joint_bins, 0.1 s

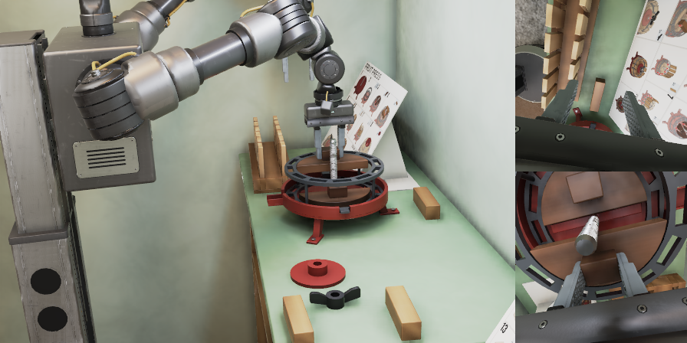R joints 107 -18 -117 62 -69 29 86, 548 80 150, 0 0 -100, -100 9 0, 41. L joints 130 39 -132 88 -76 30 36, 551 402 270, 0 0 -100, 100 -9 0, 60. Torso joints 711. Base. Camera 141 -1444 676, 14 93 -34, 98 -17 -6

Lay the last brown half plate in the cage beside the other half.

123 127 125 127 132 125 129 73 128 128 128 128 128 128 128 140 128 128 128 128
